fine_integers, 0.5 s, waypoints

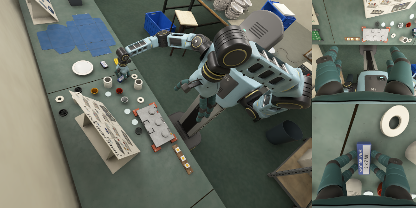R 461 -468 24, 0 0 -100, -45 89 0, 26, tips 19 -21 131, 19 21 132, -19 21 132, -19 -21 132. L 469 106 540, 0 0 -100, 0 -100 0, 112, tips 19 66 131, 19 -66 131, -19 -66 131, -19 66 131. Base. Camera 783 243 944, -40 -36 -84, -85 49 19
46148,-46804,2352,-7297,30552,52,2638,1858,-2118,13112,1857,2140,13164,-1857,2118,13161,-1857,-2135,13155,46856,10612,53962,-31402,-17,35,11170,1859,6610,13104,1857,-6607,13104,-1857,-6607,13104,-1857,6614,13101,0,0,0

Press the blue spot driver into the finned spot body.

46383,-44213,5719,-8569,30177,55,891,1858,15,12165,1857,-1120,11529,-1857,-1129,11528,-1857,1111,11528,46877,10608,53958,-31408,-17,24,11170,1859,6610,13105,1857,-6607,13104,-1857,-6607,13105,-1857,6614,13102,8,-2,0
